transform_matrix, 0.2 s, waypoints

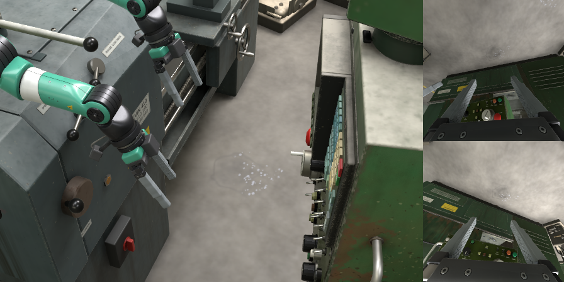R 553 -288 1091, 49 -8 -87, -5 99 -12, 80. L 561 -26 1150, 43 -17 -89, 37 93 0, 80. Base. Camera 738 -1030 1988, -8 70 -70, 99 12 0
right matrix: -0.869 -0.045 0.493 0.553 -0.098 0.992 -0.082 -0.288 -0.485 -0.120 -0.866 1.091; gripper: 0.080
left matrix: -0.824 0.372 0.427 0.561 0.330 0.928 -0.170 -0.026 -0.460 0.000 -0.888 1.150; gripper: 0.080
base: 0.000 0.000 0.000

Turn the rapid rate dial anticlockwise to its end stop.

right matrix: -0.873 -0.049 0.486 0.553 -0.099 0.992 -0.077 -0.289 -0.478 -0.115 -0.871 1.092
left matrix: -0.828 0.368 0.423 0.560 0.328 0.930 -0.166 -0.027 -0.455 0.001 -0.891 1.150
base: 0.031 -0.118 0.156
